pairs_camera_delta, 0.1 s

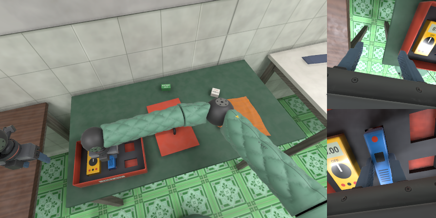R -246 222 766, 2 54 84, 98 -18 9, 29. L -492 206 634, 3 55 84, 98 -19 9, 69. Base. Camera 801, -3 -55 -84

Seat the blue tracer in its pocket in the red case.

R: position x=+1 y=+6 z=+10 grip=-29 | L: position x=+0 y=+0 z=+0 | base forward=+0 left=+0 turn_left=+0.0
